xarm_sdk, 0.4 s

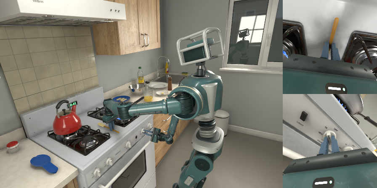R 433 11 830, 100 -2 0, -1 -58 81, 11. L 596 219 932, 0 0 -100, 11 99 0, 9. Base. Camera -197 987 1574, 52 -79 -33, -84 -53 -6
right.set_servo_cartesian([433.0, 10.9, 830.3, 90.0, -35.5, 88.8])
right.set_gripper_position(84)
left.set_servo_cartesian([596.3, 219.1, 932.3, -180.0, 0.0, 173.6])
left.set_gripper_position(66)
base.move(0.0, 0.0, 0.0)

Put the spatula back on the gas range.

right.set_servo_cartesian([432.9, 10.9, 830.3, 89.9, -35.5, 88.8])
right.set_gripper_position(2)
left.set_servo_cartesian([596.5, 219.2, 926.0, -179.9, 0.2, 173.7])
left.set_gripper_position(0)
base.move(-0.1, -0.1, 0.0)
